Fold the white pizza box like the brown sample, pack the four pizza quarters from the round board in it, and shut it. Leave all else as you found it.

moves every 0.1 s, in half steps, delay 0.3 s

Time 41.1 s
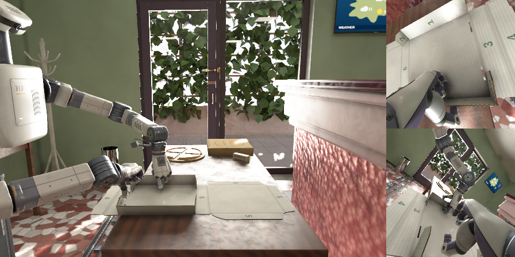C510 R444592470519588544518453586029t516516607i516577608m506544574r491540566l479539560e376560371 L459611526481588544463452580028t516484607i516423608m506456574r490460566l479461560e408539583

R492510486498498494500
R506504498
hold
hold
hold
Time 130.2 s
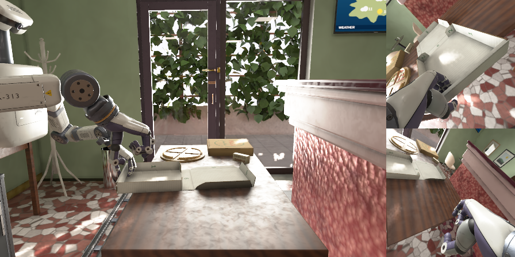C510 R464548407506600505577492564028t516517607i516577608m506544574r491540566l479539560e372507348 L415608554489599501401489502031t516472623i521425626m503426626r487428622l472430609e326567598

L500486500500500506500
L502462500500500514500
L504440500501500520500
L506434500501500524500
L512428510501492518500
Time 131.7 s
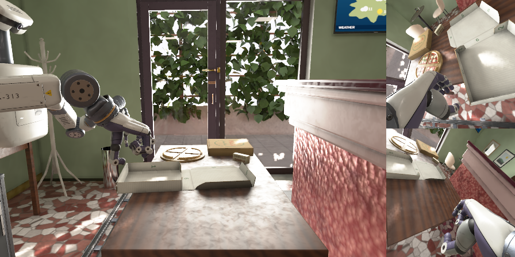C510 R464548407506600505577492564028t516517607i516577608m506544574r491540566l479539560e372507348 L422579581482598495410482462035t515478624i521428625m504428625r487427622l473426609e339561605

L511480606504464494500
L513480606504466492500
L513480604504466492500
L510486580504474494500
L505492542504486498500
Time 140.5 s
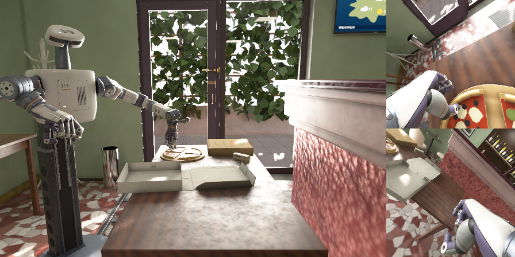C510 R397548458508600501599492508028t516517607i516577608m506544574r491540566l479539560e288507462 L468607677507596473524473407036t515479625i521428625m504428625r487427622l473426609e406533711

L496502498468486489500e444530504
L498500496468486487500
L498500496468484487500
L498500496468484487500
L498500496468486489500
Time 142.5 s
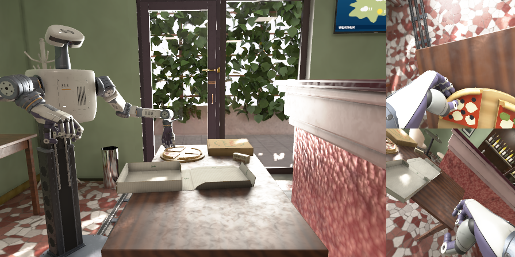C510 R396548458508600501599492508028t516517607i516577608m506544574r491540566l479539560e288507462 L466608677532571437532430437016t515469625i521438626m504439625r487437622l473435609e379549710

Lt500491497i500503498m500501499
Lt501484495i499505497m500502499
Lt502480493i499508497m500503499
L500504500t502482494
Lt502484495i500509497m500504498
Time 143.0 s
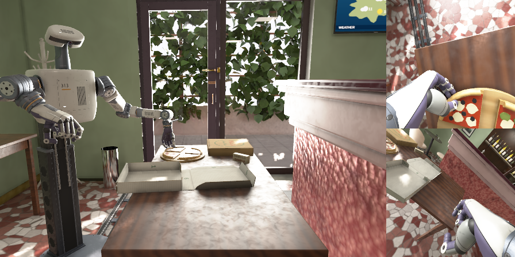C510 R397548458508600501599492508028t516517607i516577608m506544574r491540566l479539560e288507462 L466609676532571437532429437012t515469624i521442625m504443624r487447622l472444610e379549710

L500504500500498500500t501486496
hold
hold
L500492500
L500480498
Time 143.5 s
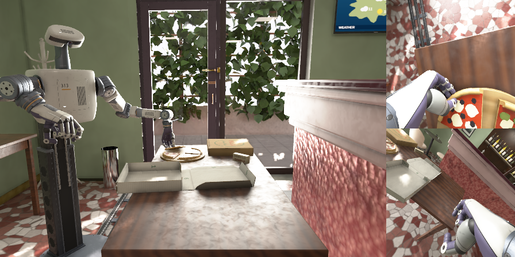C510 R396548458508600501599492508028t516517607i516577608m506544574r491540566l479539560e288507462 L466609677532571437532429437008t515465623i521442625m504443624r487447622l473445610e379549710

L500460492506502502500
L499446478510504504500t501492498i499507498m500504499l500501500e524472513
L494446444508514504500t501497500i499505499m500502500
L487456410504522502500
L483466389502528502500
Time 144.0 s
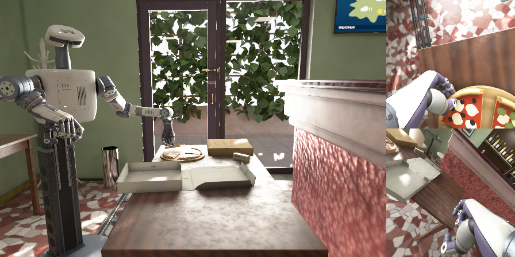C510 R397548458508600501599492508028t516517607i516577608m506544574r491540566l479539560e288507462 L466604676531572438533431436007t515464624i521442625m504442624r487447622l473445610e379549711

L483470385500528500500t500493498i500504499m500504499r500502500l500501500e558484496
L483476385500528500500t500494498i500503500m500502500l500502500e568478494
L483480383500528500500t500494498i500503499m500502500e578474488
L487486404500524502500t499500502i500502501m500503501e570476486
L493492448i500502501e540484491
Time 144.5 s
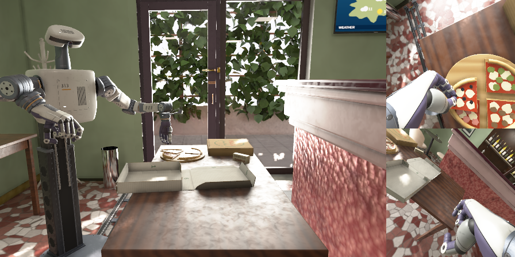C510 R397549458508600501599492508028t516517607i516577608m506544574r491540566l479539560e288507462 L463594655520575437522434428000t516461623i520447624m504445624r487447622l473446610e390544712

L498500484498504500500t499499501
Lt500496499i500503499
Lt501489496i500507497m500503499
Lt502484494i500509496m500504498
Lt501492497i500505498m500502499
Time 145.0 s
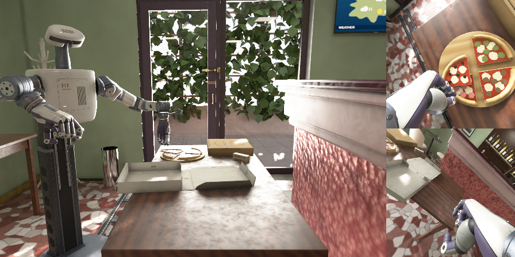C510 R397549458508600501599492508028t516517607i516577608m506544574r491540566l479539560e288507462 L460592637510575435511434426000t515460625i521448626m504449625r487449622l473447609e403539710

L502502510506496502500t501498499i499501499m500498500r500497500l499497500
L505504526516490504500t500509501i500491501m500490502r500493500l497489501
L507506538522486507500t500518501i500482501m499477503r500481501l499484500
L509508540524486507500t500520500i500485500m500484500r500485500l501484500
L507510540526486507500t500514500i500488499m501489498r501491499l501490499
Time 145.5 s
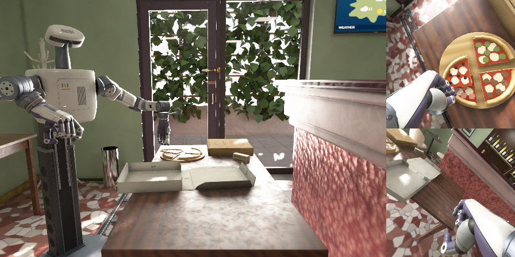C510 R397549458508600501599492508028t516517607i516577608m506544574r491540566l479539560e288507462 L460592638510576436513435425000t515458624i521448625m504449625r487447622l472446610e402539710

L507510540526486507500m501496498r500494499l501493499
L507508540524484507500
L509508540524484507500
L509508538524486507500
L509508538524486507500e536462491
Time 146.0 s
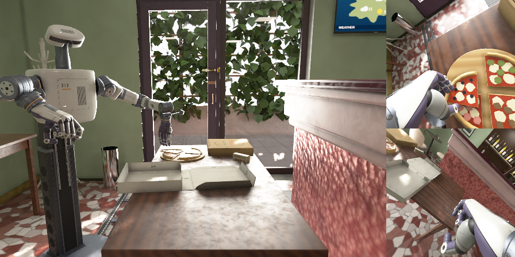C510 R397549458508600501599492508028t516517607i516577608m506544574r491540566l479539560e288507462 L462594649512588455526453415034t515478624i521429625m504428625r488429622l472426609e408534709

L505506528518490505500e528468493
L504504514510494502500e514484496
Le504498498
L500500500500500500500
hold
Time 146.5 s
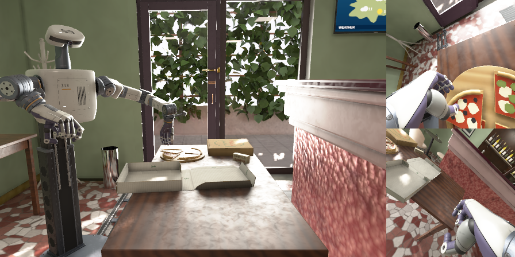C510 R397549458508600501599492508028t516517607i516577608m506544574r491540566l479539560e288507462 L464597658512595473537470412036t515479624i521428625m504428625r487427622l473425609e415526708

hold
hold
hold
L500498500
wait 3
L498522500
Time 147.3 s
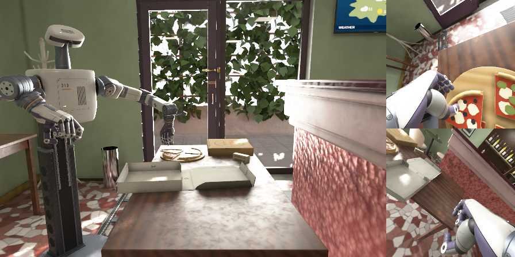C510 R397548458508600501599492508028t516517607i516577608m506544574r491540566l479539560e288507462 L464596658512596473538471412036t515479624i521428625m504428625r487427622l473425609e415526708

L498540500
L500544500
L502532500e508500494
L500518500
hold
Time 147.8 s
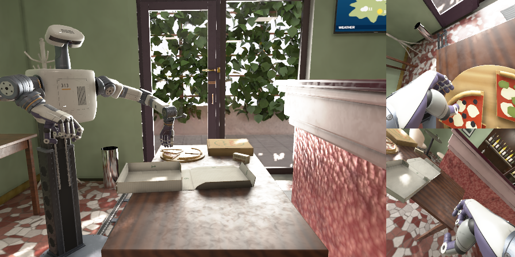C510 R397548458508600501599492508028t516517607i516577608m506544574r491540566l479539560e288507462 L464601658512596473538471412036t515479624i521428625m504428625r487427622l473425609e416527707

hold
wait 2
Lt500494500i500504500m500504500r500505500l500506500
hold
Lt500494500i500504500m500504500r500505500l500505500
Lt500495500i500504500m500504500r500505500l500505500
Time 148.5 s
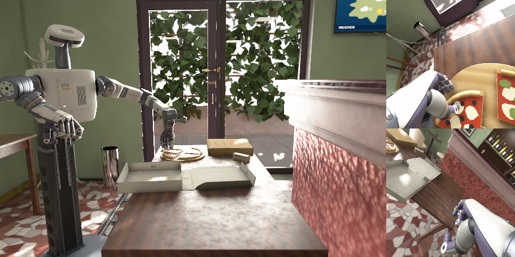C510 R397548458508600501599492508028t516517607i516577608m506544574r491540566l479539560e288507462 L464604658512596473538471412036t515479624i521428625m504428625r487427622l473425609e417527707

Lt500496500i500504500m500504500r500505500l500505500
Lt500496500i500504500m500504500r500505500l500505500
Lt500496500i500504500m500504500r500505500l500505500
Lt500496500i500504500m500504500r500505500l500505500
Lt500495500i500504500m500504500r500505500l500505500
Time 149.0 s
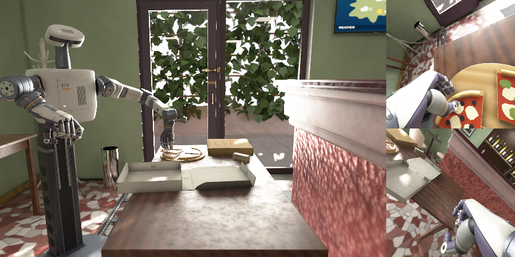C510 R397548458508600501599492508028t516517607i516577608m506544574r491540566l479539560e288507462 L464604658512596473538471412021t515471624i521435625m504434625r487436622l473434609e417527707

Lt500495500i500505500m500504500r500505500l500505500
Lt500495500i500505500m500504500r500505500l500505500
Lt500495500i500505500m500504500r500505500l500505500
Li500505500m500504500r500504500l500504500
Lt500500499i499506500m499500500
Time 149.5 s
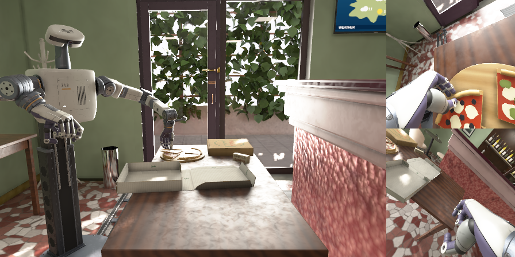C510 R397548458508600501599492508028t516517607i516577608m506544574r491540566l479539560e288507462 L464604658512596473538471412008t515464625i521441625m504440625r487443622l473442609e417527707

Lt500495498i499502499m500501499
Lt501490497i499503498m500501499r500501500
Lt501491498
hold
Lm500501500
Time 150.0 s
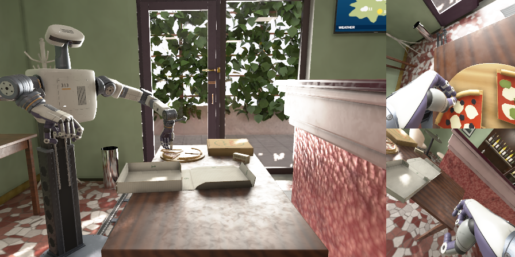C510 R397548458508600501599492508028t516517607i516577608m506544574r491540566l479539560e288507462 L464604658512596473538471412001t515461624i521447626m504443625r487449622l473447609e417527707

hold
hold
hold
L504500510500502500500
L511502524500504500500
L517504538500506500500
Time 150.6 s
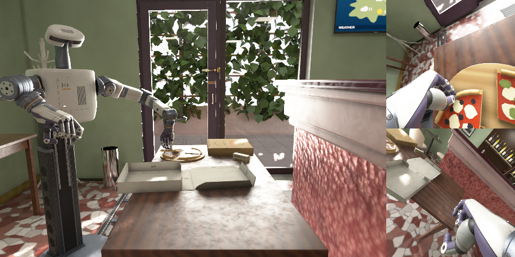C510 R397548458508600501599492508028t516517607i516577608m506544574r491540566l479539560e288507462 L464604658512596473538471412000t515456624i521446625m504445625r487449622l473447609e417527707

L517504542500506500500
L517504544500506500500i500504499r500501500l500501500
L517506544500506500500
L519508543500506500500
L517508542
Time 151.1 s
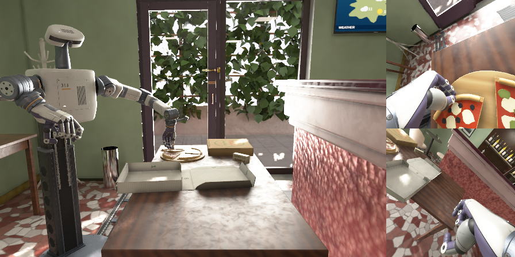C510 R397548458508600501599492508028t516517607i516577608m506544574r491540566l479539560e288507462 L467605665510596472534470411000t515456624i521446625m504445625r487449622l473447609e414526708

L517510542502506500500
L517510544502506500500t502494498
L515510538i500502499
hold
hold
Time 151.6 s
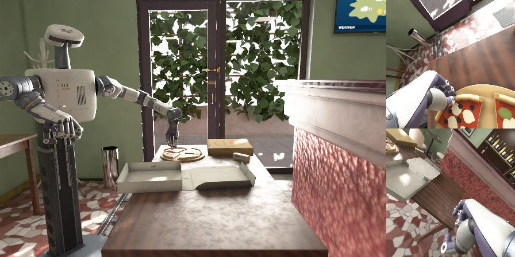C510 R396549458508600501599492508028t516517607i516577608m506544574r491540566l479539560e288507462 L471605675509595472529470409000t513459624i521448625m504445625r487450622l473448609e410528710

hold
L502502502500500500500
hold
hold
hold
hold
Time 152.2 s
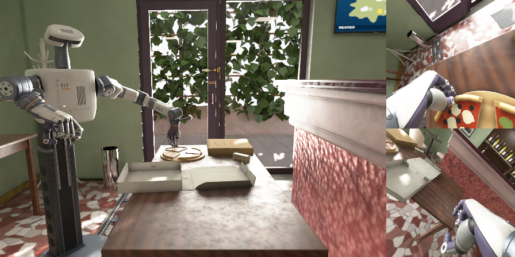C510 R396549458508600501599492508028t516517607i516577608m506544574r491540566l479539560e288507462 L472605679509595472528470409000t513457624i521448625m504445625r487450622l473448609e408529711

L500500500
hold
hold
hold
hold
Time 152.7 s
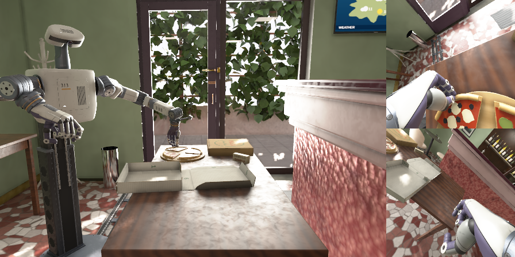C510 R397549458508600501599492508028t516517607i516577608m506544574r491540566l479539560e288507462 L472605679509595471528470409000t513456623i521448625m504445625r487450622l473448609e408529711

Lt502502500i500497500m500496500r500494500l499495501
Lt502513501i500487501m500493500r500486501l499489501
Lt502519502i500484501m500485501r500483500l500481500
Lt500520501i500485501r500483500l500487500
Lt500512500i500492500m500491500l501492500
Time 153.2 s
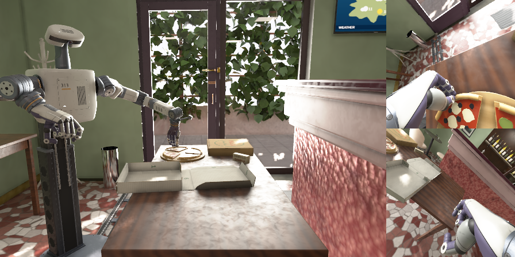C510 R397548458508600501599492508028t516517607i516577608m506544574r491540566l479539560e288507462 L472605679509595472528470409000t513456623i521447625m504445625r487450622l473448609e408529711

Ll500494499
hold
hold
Ll500499500
hold
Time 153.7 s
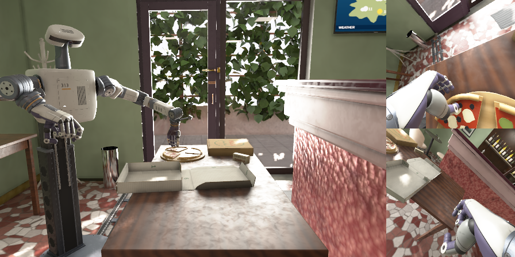C510 R397548458508600501599492508028t516517607i516577608m506544574r491540566l479539560e288507462 L472605679509595472528470409034t515478624i521429626m504429625r487428622l473428610e408529711

hold
L500502500498500500500
L498506502488500498500
L496512504476500493500
L496512506468500491500
L498506506466500489500
L498502506466500489500
